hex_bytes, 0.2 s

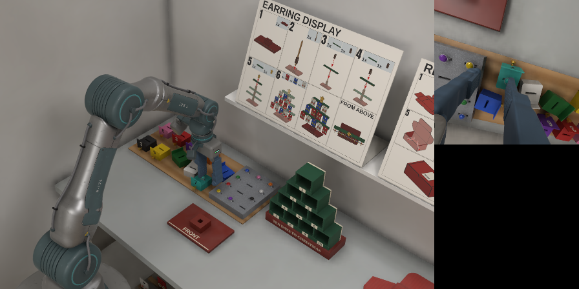R -42 1227 1403, 1 100 2, -73 -1 68, 49. Base. Camera 1277, 0 62 78, 100 0 0

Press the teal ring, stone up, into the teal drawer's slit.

81F82978280A6B27FC743800800800
